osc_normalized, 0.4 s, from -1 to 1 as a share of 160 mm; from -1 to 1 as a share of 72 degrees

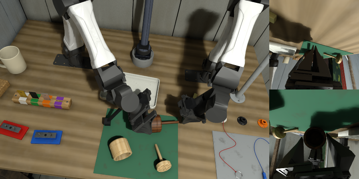R 350 48 38, 0 79 -61, -94 -21 -27, 75. L 317 187 32, 12 -55 -82, 98 21 1, 4. Camera 704 7 741, -58 -3 -81, -11 99 5

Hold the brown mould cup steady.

[0.003, 0.005, 0.001, 0.006, -0.005, 0.001, -0.62, 0.006, -0.036, -0.001, -0.008, -0.001, -0.002, 0.90]
